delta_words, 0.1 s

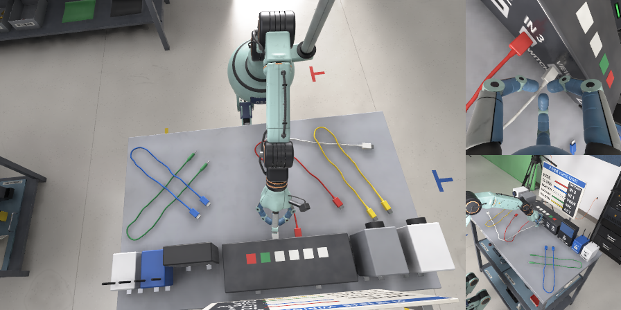R 68 899 138, -2 78 -62, -91 -27 -31, 16, tips 0 -17 132, 13 8 132, -14 8 132. Base. Camera 948, -6 92 39, 100 7 0

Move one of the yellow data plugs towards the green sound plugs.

R right 11 up 15 away 13 ccw 3 open 8t500496500i505502500m497502501 B500500500
